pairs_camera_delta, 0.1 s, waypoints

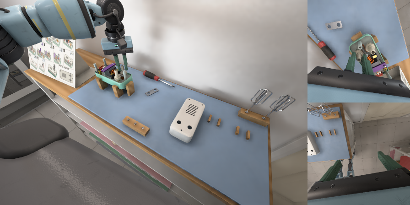R 445 52 128, -1 67 74, 91 32 -28, 110. L -140 -157 535, 0 67 74, -97 17 -15, 18. Base. Head 25 48. Camera 427, 0 -67 -74

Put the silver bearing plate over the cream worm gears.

R: position x=+0 y=+0 z=+0 rotation rx=+0.2 ry=+0.3 rz=-0.1 | L: position x=+0 y=-1 z=-1 rotation rx=+0.0 ry=+0.1 rz=+0.0 | base forward=+0 left=+0 turn_left=+0.0 | head pan=-0.1 tilt=+0.0
